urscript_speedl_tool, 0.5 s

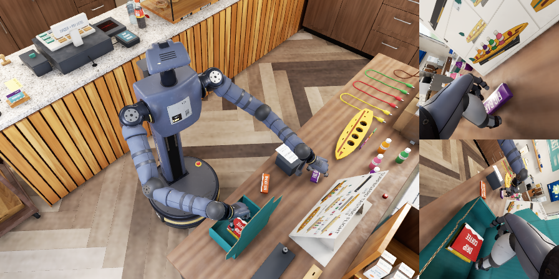R 113 1241 531, 24 94 -22, 70 -1 71, 60, tips 15 -5 124, 15 98 125, 6 44 71, -10 41 63, -21 39 57. L 536 1326 827, 16 94 29, -89 1 45, 47, tips 15 -4 125, 15 -89 125, 6 -44 74, -10 -40 66, -22 -39 60. Base. Camera 1349, -1 78 62, 100 2 0

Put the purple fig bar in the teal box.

speedl(in_tool([-0.007, 0.001, -0.027, 0.00, 0.00, 0.00]), a=5) # right
rq_move(95) # right
set_thumb([0.000, 0.000, 0.000]) # right
set_index([0.000, 0.000, 0.000]) # right
set_middle([0.000, 0.000, 0.003]) # right
set_ring([0.000, -0.001, 0.003]) # right
set_little([-0.001, -0.001, 0.004]) # right
speedl(in_tool([0.004, 0.000, 0.011, 0.00, 0.00, 0.00]), a=5) # left
rq_move(130) # left
set_thumb([0.000, 0.000, 0.000]) # left
set_index([0.000, 0.000, 0.000]) # left
set_middle([0.000, 0.000, 0.000]) # left
set_ring([0.000, 0.000, 0.000]) # left
set_little([0.000, 0.000, 0.000]) # left
set_base([0.000, 0.000, 0.000])
